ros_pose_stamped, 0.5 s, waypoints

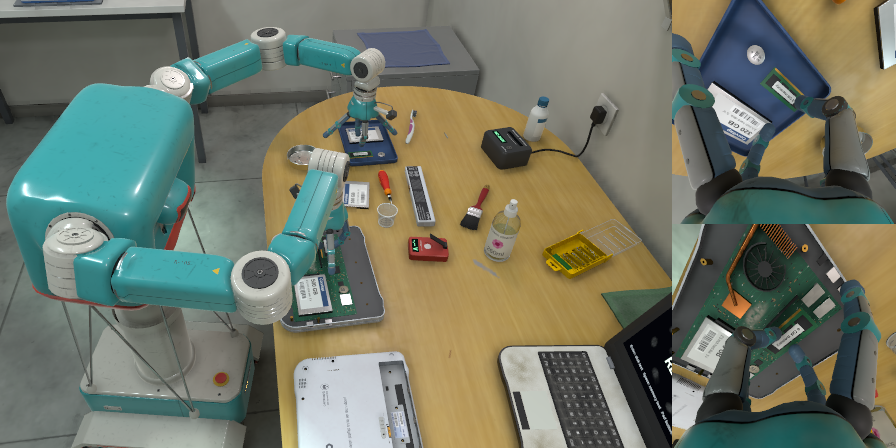R 473 -28 810, 0 1 -100, 98 20 0, 17, tips 0 -13 123, 76 0 122, 0 17 123, -76 0 122. L 535 390 806, -3 -3 -100, 22 -98 2, 36, tips 0 25 123, 97 0 108, 0 -24 123, -96 0 109. Base. Camera 516 -858 1674, -2 72 -69, 100 6 3
right_pose: {position: {x: 0.4725, y: -0.0279, z: 0.8097}, orientation: {x: -0.631, y: -0.776, z: -0.002, w: 0.004}}
right_gripper: {position: 0.0169}
right_thumb: {thumb_x: 0.0000, thumb_y: -0.0131, thumb_z: 0.1227}
right_index: {index_x: 0.0758, index_y: 0.0000, index_z: 0.1218}
right_middle: {middle_x: 0.0000, middle_y: 0.0172, middle_z: 0.1227}
right_ring: {ring_x: -0.0760, ring_y: 0.0000, ring_z: 0.1215}
left_pose: {position: {x: 0.5355, y: 0.3899, z: 0.8059}, orientation: {x: 0.994, y: 0.108, z: -0.018, w: 0.014}}
left_gripper: {position: 0.0357}
left_thumb: {thumb_x: 0.0000, thumb_y: 0.0248, thumb_z: 0.1234}
left_index: {index_x: 0.0967, index_y: 0.0000, index_z: 0.1081}
left_middle: {middle_x: 0.0000, middle_y: -0.0243, middle_z: 0.1234}
left_ring: {ring_x: -0.0963, ring_y: 0.0000, ring_z: 0.1085}
base: {forward: 0.0000, left: 0.0000, turn_left: 0.000}

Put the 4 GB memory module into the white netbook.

right_pose: {position: {x: 0.4733, y: -0.0280, z: 0.8000}, orientation: {x: -0.631, y: -0.776, z: -0.004, w: 0.004}}
right_gripper: {position: 0.0021}
right_thumb: {thumb_x: 0.0000, thumb_y: -0.0057, thumb_z: 0.1192}
right_middle: {middle_x: 0.0000, middle_y: 0.0048, middle_z: 0.1170}
right_ring: {ring_x: -0.0770, ring_y: 0.0000, ring_z: 0.1211}
left_pose: {position: {x: 0.5356, y: 0.3898, z: 0.8055}, orientation: {x: 0.994, y: 0.108, z: -0.018, w: 0.014}}
left_gripper: {position: 0.0373}
left_thumb: {thumb_x: 0.0000, thumb_y: 0.0255, thumb_z: 0.1231}
left_index: {index_x: 0.0971, index_y: 0.0000, index_z: 0.1079}
left_middle: {middle_x: 0.0000, middle_y: -0.0238, middle_z: 0.1228}
left_ring: {ring_x: -0.0956, ring_y: 0.0000, ring_z: 0.1085}
base: {forward: 0.0000, left: -0.0001, turn_left: 0.001}
